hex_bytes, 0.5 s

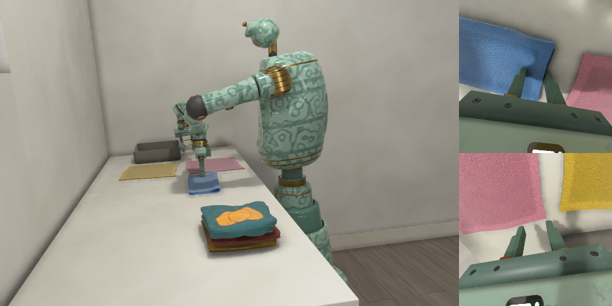R -240 407 2008, 8 100 3, -99 8 -15, 40. L -151 466 1707, 1 99 -15, -9 15 98, 36. Base. Camera 1282, -1 22 98, 100 6 0

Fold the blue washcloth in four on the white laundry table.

800800800800800800A338007C281B8037F1808CD0800800800
